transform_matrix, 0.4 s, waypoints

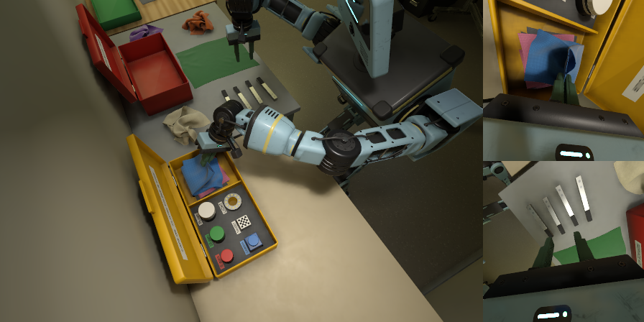R 418 -317 1002, -1 1 -100, 97 -26 -1, 40. L 719 -29 905, 52 2 -86, 86 0 52, 2. Base. Camera 769 409 1651, -19 -45 -87, -89 46 -5
right matrix: 0.258 0.966 -0.007 0.418 0.966 -0.258 0.012 -0.317 0.010 -0.010 -1.000 1.002; gripper: 0.040
left matrix: -0.008 0.856 0.517 0.719 1.000 -0.001 0.017 -0.029 0.015 0.517 -0.856 0.905; gripper: 0.002
base: 0.000 0.000 0.000

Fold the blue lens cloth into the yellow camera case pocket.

left matrix: -0.007 0.886 0.465 0.705 1.000 -0.001 0.017 -0.028 0.016 0.465 -0.885 0.888; gripper: 0.000
